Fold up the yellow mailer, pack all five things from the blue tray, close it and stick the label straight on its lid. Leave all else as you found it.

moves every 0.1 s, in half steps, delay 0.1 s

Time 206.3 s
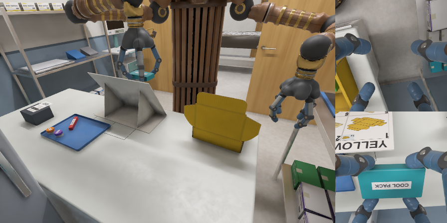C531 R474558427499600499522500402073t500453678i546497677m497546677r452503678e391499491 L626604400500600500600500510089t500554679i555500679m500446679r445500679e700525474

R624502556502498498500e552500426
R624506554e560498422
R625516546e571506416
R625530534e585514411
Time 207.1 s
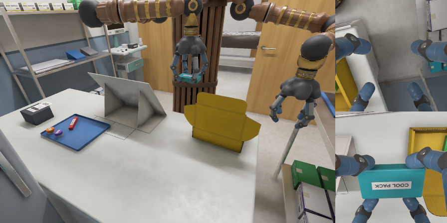C531 R524569441499600500523500403073t500453678i546497677m497546677r452503678e422501457 L626604400500600500600500510089t500554679i555500679m500446679r445500679e700525474

R581600467e581562457
R577602464e577564466
R575600464e577564472
R573600464e575562478
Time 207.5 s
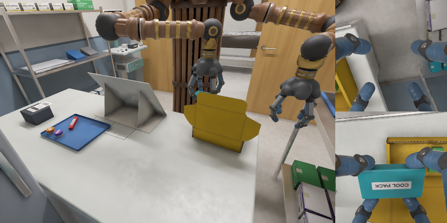C531 R545593433499600501523501403073t500453678i546497677m497546677r452503678e441513447 L626604400500600500600500510089t500554679i555500679m500446679r445500679e700525474

R563588468e568554484
R547566475e554542490
R528542485e532526495
R508518494
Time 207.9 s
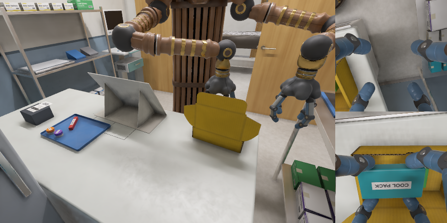C531 R558610427500600501523501403073t500453678i546497677m497546677r452503678e456524442 L626604400500600500600500510089t500554679i555500679m500446679r445500679e700525474

hold
hold
hold
hold
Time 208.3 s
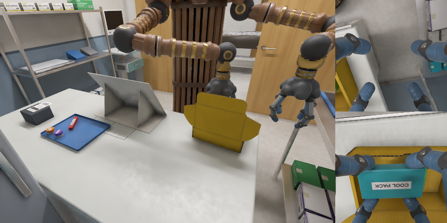C531 R559611426500600500523500403073t500453678i546497677m497546677r452503678e457525442 L626604400500600500600500510089t500554679i555500679m500446679r445500679e700525474

hold
hold
R496500500
hold
R498498502
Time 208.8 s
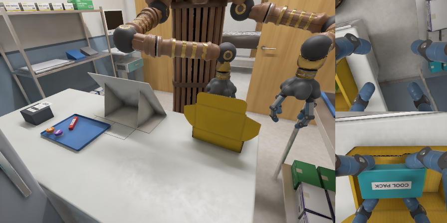C531 R559611426500600500523500403073t500453678i546497677m497546677r452503678e456525442 L626604400500600500600500510089t500554679i555500679m500446679r445500679e700525474

hold
R496500500
R483516483
R471536465
R471554465
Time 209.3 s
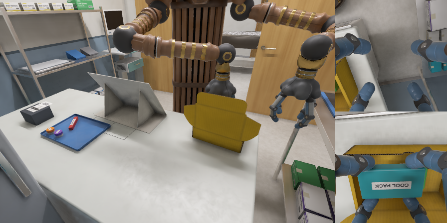C531 R558612425500600500523500403073t500453678i546497677m497546677r452503678e456526443 L626604400500600500600500510089t500554679i555500679m500446679r445500679e700525474

R479562475e498528508
R488562484e508528506
R494558494e510530506
R498544500e510526504
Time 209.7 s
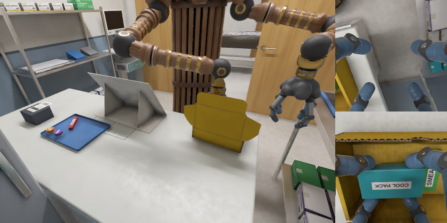C531 R553626417500600500523500403073t500453678i546497677m497546677r452503678e455532445 L626604400500600500600500510089t500554679i555500679m500446679r445500679e700525474

R498528502
R498512502
hold
hold
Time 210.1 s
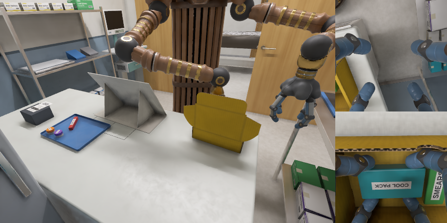C531 R553633417500600500523500403073t500453678i546497677m497546677r452503678e455536446 L626604400500600500600500510089t500554679i555500679m500446679r445500679e700525474

hold
Rt499505498i493504498m504493498r509496497
Rt500501500i499500500m500499500r501500500
Rt500499500i501500500m500501500r499500500
Rt500498500i502501500m501502500r498499500
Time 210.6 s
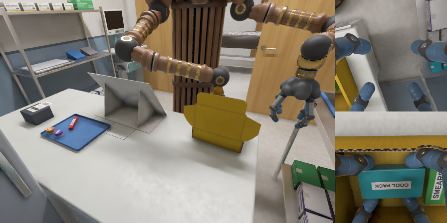C531 R553633417500600500523500403074t500452678i547495677m496546677r451504678e455536446 L626604400500600500600500510089t500554679i555500679m500446679r445500679e700525474

Rt500498500i503502500m501503500r498499500
Rt500497500i503502500m501503500r497499500
Rt500493501i508503501m502509501r493497501
Rt500491501i509504501m503511501r491495501
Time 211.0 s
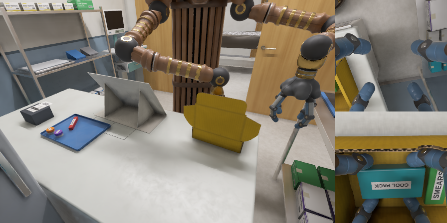C531 R553633417500600500523500403079t500449678i549496677m497548678r450505678e455536446 L626604400500600500600500510089t500554679i555500679m500446679r445500679e700525474

R498500502500500500500t500491500i510505501m504512501r490495501
R498500502t500493500i508504501m503510501r491496501
Rt500495500i506503501m502508500r493497501
Rt500499501i502501501m500503501r497499501
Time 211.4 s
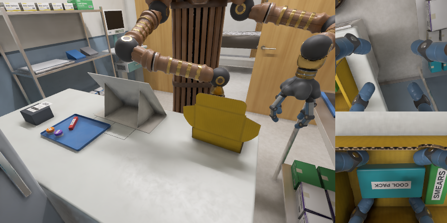C531 R553633417500600500524500403097t500441678i559501678m501558679r442499678e456536445 L626604400500600500600500510089t500554679i555500679m500446679r445500679e700525474

Rt500504499i494499499m499494499r507501499
Rt500510498i485499497m498484497r516502497
Rt500515496i477499494m498476494r523502494
Ri483499496m499482496
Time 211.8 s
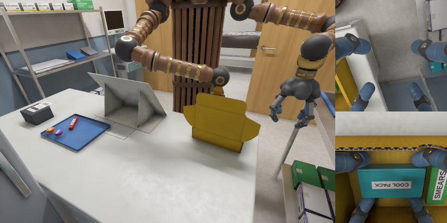C531 R553634417500600500524500403085t500447677i552500677m500551677r450500677e456536445 L626604400500600500600500510089t500554679i555500679m500446679r445500679e700525474

Rt500506500i491501499m501492499r507499499
Rt500499501i503504501m503503501r496496502
Rt500497502i505503502m502506502r494497503
Rt500497501i505503501r494497502
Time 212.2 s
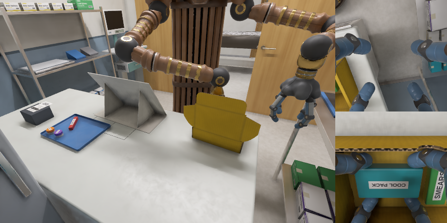C531 R553634417500600500524500403080t500448678i549498677m498548677r452502677e456536445 L626604400500600500600500510089t500554679i555500679m500446679r445500679e700525474

R498494502
R498488502i502500500r497499500
R500468504t500498500i502500500m500503500r496500500
R502438506e498468492
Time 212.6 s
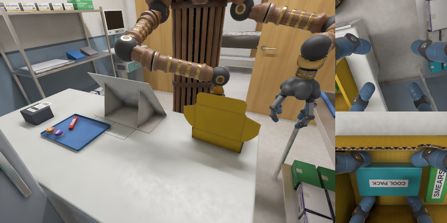C531 R553632417500600500523500403088t500445679i554500678m500553679r447500679e455536445 L626604400500600500600500510089t500554679i555500679m500446679r445500679e700525474

R509418518i502500500m500503500e502458488
R519412537t500499500i502500500m500502500r498500500e506460488
R506410554500498500500e494458492
R470410559500494500500m500501500
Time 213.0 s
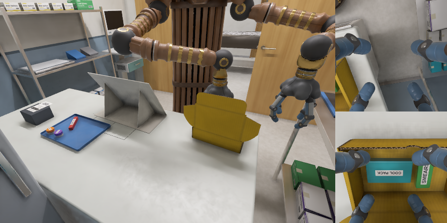C531 R555614423500600499524499403093t500444679i556500679m500556679r444500679e454528444 L626604400500600500600500510089t500554679i555500679m500446679r445500679e700525474

R434414558502492500500
R410418551502490500500e411454531
R397420545502490502500e403450539
R395420543502490502500e403450547
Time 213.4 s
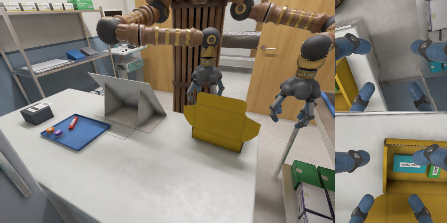C531 R541596434501600498530498405094t500443679i557500679m500557679r443500679e440517447 L626604400500600500600500510089t500554679i555500679m500446679r445500679e700525474

R395420543504490502500e406452555
R395420543504490502500e402450565
R393422541502488502500e406450573
R393422539502488502500e409452583 Le496504494
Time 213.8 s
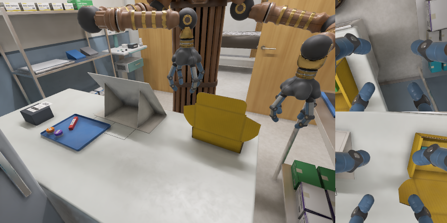C531 R518578443501600499537499407094t500443679i557500679m500557679r443500679e418506460 L626604400500600500600500510089t500554679i555500679m500446679r445500679e700525474

R387426534502490502500e413460593
R381434522502490502500e413466605
R374446508502488500500e421480612
R370460494502488500500e430492614
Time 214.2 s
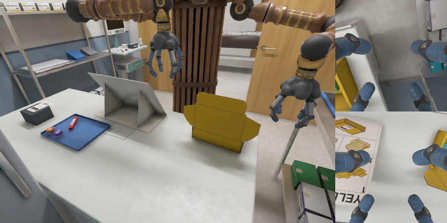C531 R494563449501600499545498411094t500443679i557500679m500557679r443500679e398497481 L626604400500600500600500510089t500554679i555500679m500446679r445500679e700525474

R367474478502488502500e443500604
R367486464502488502500e459504589
R369496454502488502500e468508575
R370500450500488502500
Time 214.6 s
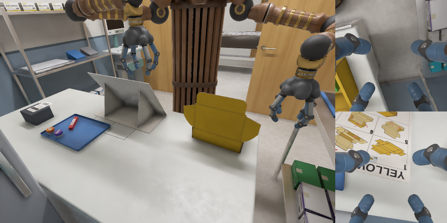C531 R466558443501600500554499416094t500443679i557500679m500557679r443500679e384497505 L626604400500600500600500510089t500554679i555500679m500446679r445500679e700526474

R371506454500490502500
R369516462500490502500e485514546
R369528472498488502500e485518548
R370538486498488502500e488524550
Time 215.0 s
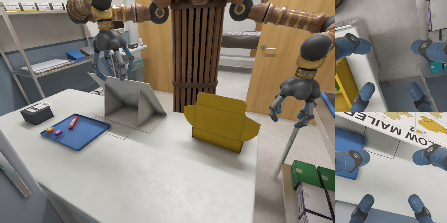C531 R442560435501600501560500420094t500443679i557500679m500557679r443500679e380500518 L626604400500600500600500510089t500554679i555500679m500446679r445500679e700526474

R372554502498488502500e488532556 Le496502494
R378566516498490502500e490536560
R387572528498490504500
R393580537498490504500
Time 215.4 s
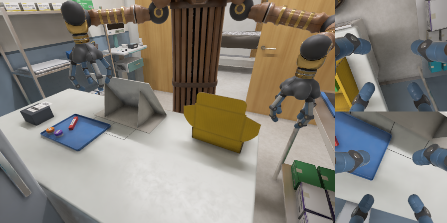C531 R411573435502600501568499427094t500443679i557500679m500557679r443500679e377507532 L626604400500600500600500510089t500554679i555500679m500446679r445500679e700525474

R397582541498490502500e498542564
R399584543498490502500e502540556
R397584543500490502500e504538550
R399584543500490502500e505540542
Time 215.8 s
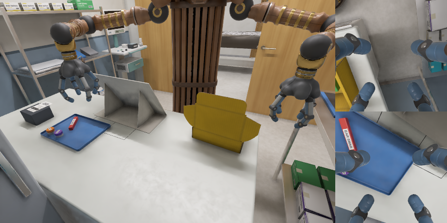C531 R389591443501600500574499432094t500443679i557500679m500557679r443500679e377516545 L626604400500600500600500510089t500554679i555500679m500446679r445500679e700525474

R401582543498490502500e505534538
R401580543498490502500e507534532
R415570539500492502500e507530520
R437554528500494504500e506524510
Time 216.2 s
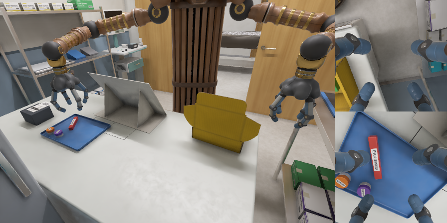C531 R368608452502600500579499438094t500443679i557500679m500557679r443500679e378523554 L626604400500600500600500510089t500554679i555500679m500446679r445500679e700525474

R461534519e504516506
R484514508e502506502
Re500500498
hold
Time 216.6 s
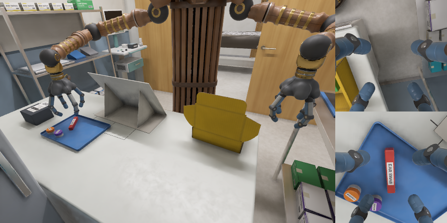C531 R361615455501600500580500440094t500443679i557500679m500557679r443500679e379527556 L626604400500600500600500510089t500554679i555500679m500446679r445500679e700525474

hold
R500498502
R500502500500498500500t500503500i498500500m500497500r503500500
R504520490t500508500i492500500m500492500r508500500
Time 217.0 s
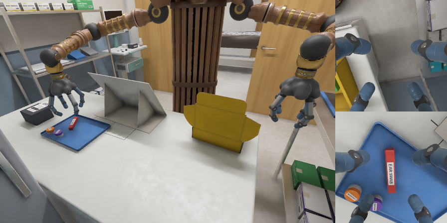C531 R360615455500600500580500440094t500443679i557500679m500557679r443500679e379527556 L626604400500600500600500510089t500554679i555500679m500446679r445500679e700525474

R505542480500496500500t500512500i489500500m500488500r512500500
R503552476500496500500t500512500i489500500m500488500r512500500
R503552478498496500500t500512500i489500500m500488500r512500500
R502542488t500505500i490500500m500495500r505500500e505522478
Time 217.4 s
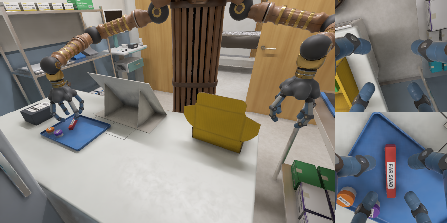C531 R361624450501600501582500442069t500456679i546500679m500545679r455500679e379531551 L626604400500600500600500510089t500554679i555500679m500446679r445500679e700525474

R504532496t500505500i496500500m500495500r505500500e504512486
R502526502t500501500m500499500r501500500
R502524504t500504498i496500498m500493498r506500498
R502514502t500501500i498500500m500498500r502500500
